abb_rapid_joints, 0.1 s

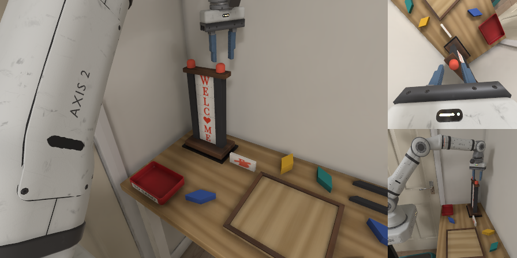R joints -9 36 63 0 80 140, 690 107 359, 0 1 -100, -76 65 0, 42. Torso joints 536. Base. Camera 113 -180 526, 68 49 -54, 54 -84 -8
MoveAbsJ [-9.5,36.2,63.2,0.4,80.4,139.7], vmax, fine, tool0;
g_MoveTo 42.4;
Set_torso [535.8];
Set_base [0.0,0.0,0.0];

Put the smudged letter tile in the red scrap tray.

MoveAbsJ [-5.8,34.1,68.7,1.4,76.7,132.7], vmax, fine, tool0;
g_MoveTo 26.4;
Set_base [0.2,0.0,0.0];
